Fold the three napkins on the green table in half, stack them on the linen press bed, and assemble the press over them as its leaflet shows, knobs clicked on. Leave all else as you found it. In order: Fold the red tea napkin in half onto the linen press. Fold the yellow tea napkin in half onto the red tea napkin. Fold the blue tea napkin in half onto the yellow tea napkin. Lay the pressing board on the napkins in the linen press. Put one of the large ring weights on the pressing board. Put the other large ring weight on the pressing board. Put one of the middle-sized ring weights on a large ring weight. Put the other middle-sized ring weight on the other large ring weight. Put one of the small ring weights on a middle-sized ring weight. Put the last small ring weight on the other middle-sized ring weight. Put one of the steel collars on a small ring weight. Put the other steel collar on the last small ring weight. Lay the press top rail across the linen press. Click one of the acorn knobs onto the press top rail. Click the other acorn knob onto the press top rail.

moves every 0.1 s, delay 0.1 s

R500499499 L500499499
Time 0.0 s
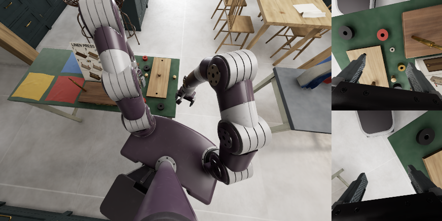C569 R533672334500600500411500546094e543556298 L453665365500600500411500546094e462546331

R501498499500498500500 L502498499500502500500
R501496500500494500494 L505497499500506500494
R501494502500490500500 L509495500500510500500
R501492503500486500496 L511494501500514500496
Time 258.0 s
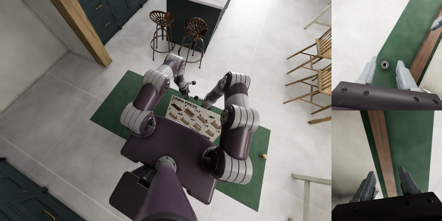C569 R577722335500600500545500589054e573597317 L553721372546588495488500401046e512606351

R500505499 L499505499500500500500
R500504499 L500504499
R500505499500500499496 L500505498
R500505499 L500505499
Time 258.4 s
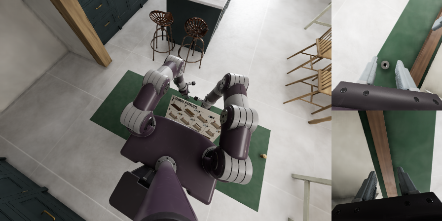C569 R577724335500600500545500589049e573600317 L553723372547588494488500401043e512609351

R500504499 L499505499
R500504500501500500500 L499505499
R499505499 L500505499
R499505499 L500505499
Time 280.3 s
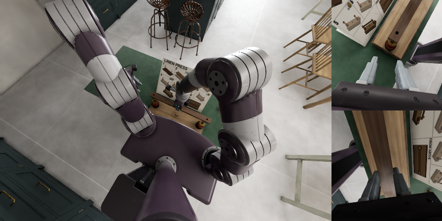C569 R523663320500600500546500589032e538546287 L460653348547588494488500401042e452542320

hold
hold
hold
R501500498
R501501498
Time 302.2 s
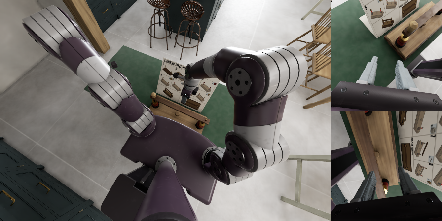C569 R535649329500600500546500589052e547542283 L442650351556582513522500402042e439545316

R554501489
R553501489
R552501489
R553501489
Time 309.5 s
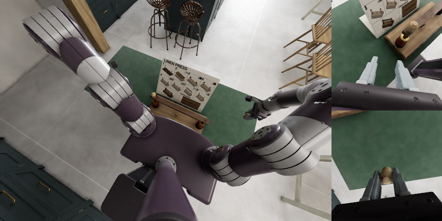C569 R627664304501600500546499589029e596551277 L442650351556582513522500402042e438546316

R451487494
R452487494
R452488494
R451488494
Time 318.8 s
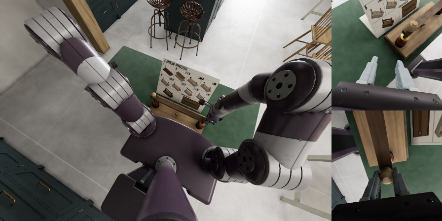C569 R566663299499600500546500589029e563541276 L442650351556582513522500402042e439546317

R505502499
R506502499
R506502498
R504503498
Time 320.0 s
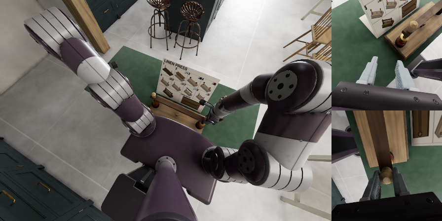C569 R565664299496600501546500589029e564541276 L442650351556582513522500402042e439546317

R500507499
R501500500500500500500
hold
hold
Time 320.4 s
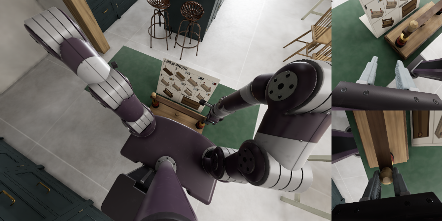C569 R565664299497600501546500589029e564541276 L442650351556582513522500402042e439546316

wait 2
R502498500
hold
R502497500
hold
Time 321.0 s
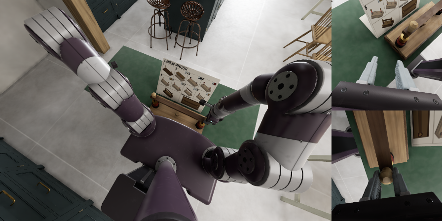C569 R565664299497600502546500589029e564541276 L442650351556582513522500402042e439546316

hold
hold
hold
R501500499
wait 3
R501500499500500500533
hold
hold
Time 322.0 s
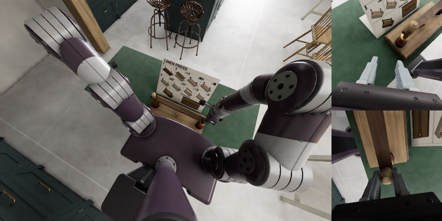C569 R565664299497600502546500589044e564541276 L442650351556582513522500402042e439546316

hold
hold
hold
R502489499
R503478499
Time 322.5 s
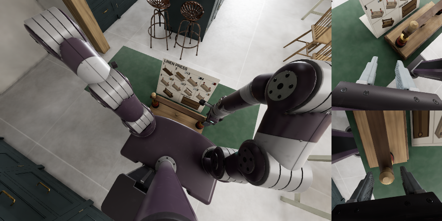C569 R565664299497600501546500589062e564541276 L442650351556582513522500402042e439546316

R506468498
R510466495500500500508
R521472491
R531482487499500500510
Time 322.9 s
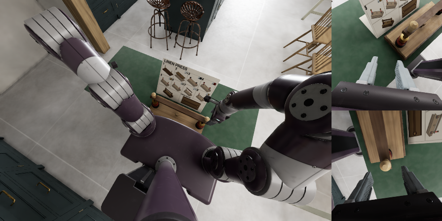C569 R568651298497600502546499589070e563534264 L442650351556582513522500402042e439546316

R538489486
R540491485499500500507
R540492485
R540492485500500499507
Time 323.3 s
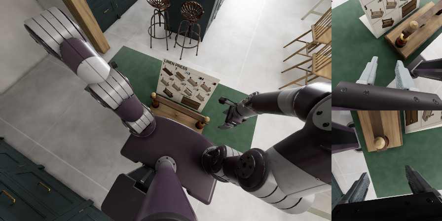C569 R583646292495600502546500589084e566532257 L442650351556582513522500402042e439546316

R539492484
R538493484499500499503
R532495487
R522496491
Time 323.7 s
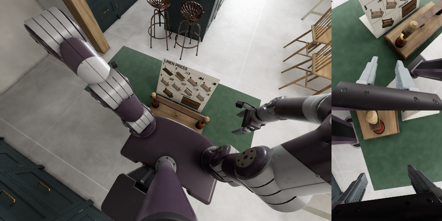C569 R598643286495600502546500589094e570532255 L442650351556582513522500402042e439546317

R512497495
hold
hold
hold
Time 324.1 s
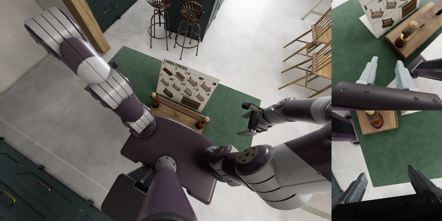C569 R602642285496600502546500589094e572532254 L442650351556582513522500402042e439546317

R501500499
hold
hold
hold
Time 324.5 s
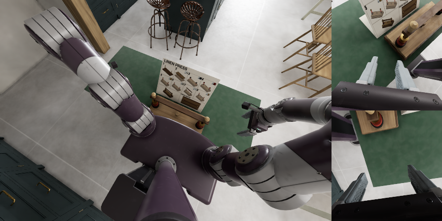C569 R602642285496600501546500589094e572532254 L442650351556582513522500402042e439546317

hold
hold
hold
hold
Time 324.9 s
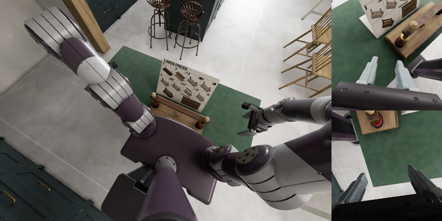C569 R602642285496600501546500589094e572532254 L442650351556582513522500402042e439546317

done
